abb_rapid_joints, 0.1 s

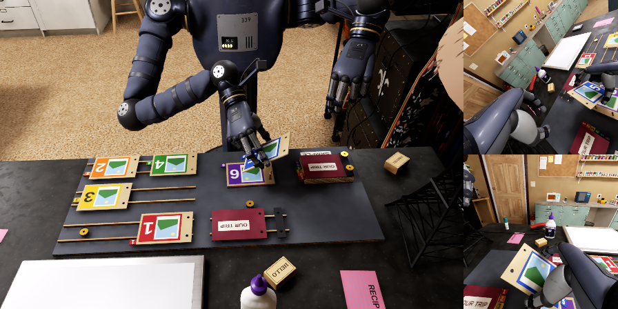R joints 52 18 -60 120 15 -87 96, 519 54 894, 24 55 -80, 96 -23 13, 86, tips 15 -2 124, 23 100 126, 7 98 125, -10 43 56, -22 42 51. L joints 126 58 -106 108 97 -62 24, 533 206 1038, 3 -2 -100, -88 48 -4, 26, tips 15 -26 124, 24 -67 125, 7 -67 125, -10 -41 66, -21 -39 60. Torso joints 571. Base. Camera 1180 -25 1491, -74 -1 -68, 2 100 -4
T_ROB_R: MoveAbsJ [51.8,18.5,-59.7,120.2,15.2,-87.2,96.3], vmax, fine, tool0;
T_ROB_R: g_MoveTo 85.9;
T_ROB_R: Set_thumb [15.4,-1.8,124.3];
T_ROB_R: Set_index [23.3,100.1,126.1];
T_ROB_R: Set_middle [6.6,98.2,125.0];
T_ROB_R: Set_ring [-9.9,43.0,55.9];
T_ROB_R: Set_little [-21.8,42.1,50.9];
T_ROB_L: MoveAbsJ [125.5,57.7,-105.9,108.5,97.1,-61.6,24.0], vmax, fine, tool0;
T_ROB_L: g_MoveTo 25.6;
T_ROB_L: Set_thumb [15.0,-26.4,124.3];
T_ROB_L: Set_index [23.7,-67.1,125.5];
T_ROB_L: Set_middle [6.8,-66.8,125.4];
T_ROB_L: Set_ring [-9.7,-40.5,66.1];
T_ROB_L: Set_little [-21.1,-38.6,59.9];
Set_torso [570.9];
Set_base [0.0,0.0,0.0];

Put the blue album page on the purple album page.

T_ROB_R: MoveAbsJ [54.2,18.9,-61.5,120.0,18.9,-91.7,91.0], vmax, fine, tool0;
T_ROB_R: g_MoveTo 70.7;
T_ROB_R: Set_thumb [15.4,9.2,125.3];
T_ROB_R: Set_index [23.2,96.5,126.8];
T_ROB_R: Set_middle [6.4,88.8,125.0];
T_ROB_R: Set_ring [-10.2,42.4,56.1];
T_ROB_R: Set_little [-21.4,42.1,50.8];
T_ROB_L: MoveAbsJ [128.0,57.0,-106.9,109.4,93.5,-66.4,35.0], vmax, fine, tool0;
T_ROB_L: g_MoveTo 25.7;
T_ROB_L: Set_thumb [15.2,-26.5,124.3];
T_ROB_L: Set_index [23.7,-67.6,125.5];
T_ROB_L: Set_middle [6.7,-66.7,125.3];
T_ROB_L: Set_ring [-9.7,-40.6,66.1];
T_ROB_L: Set_little [-20.8,-38.6,59.9];
Set_base [-0.1,0.0,0.0];
